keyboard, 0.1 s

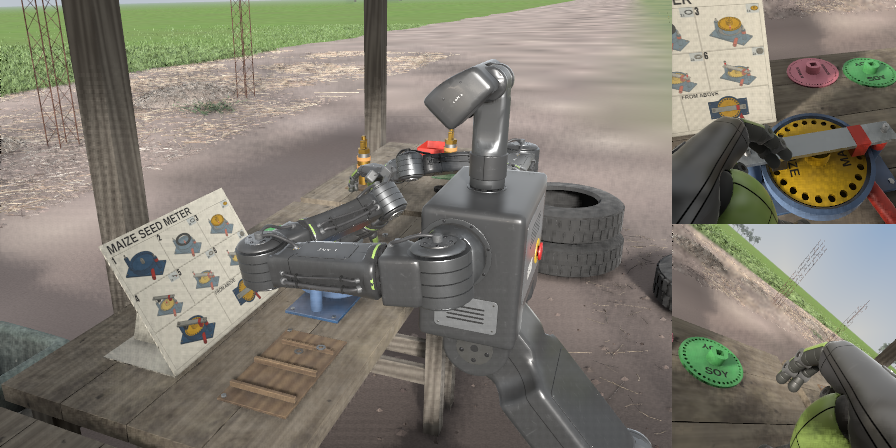R 59 526 1630, -27 88 39, -51 -47 72, 61, tips 15 9 124, 24 84 126, 6 84 125, -10 40 66, -21 39 60. L 39 544 1311, 21 82 53, 95 -5 -31, 59, tips 15 -10 124, 24 -83 126, 6 -84 125, -10 -40 66, -21 -39 60. Base. Camera 714, -1 35 94, 100 2 0

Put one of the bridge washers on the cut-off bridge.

R> z3 thumb 0 -7 0 index -3 7 -1 middle 0 -16 -16 L> x1
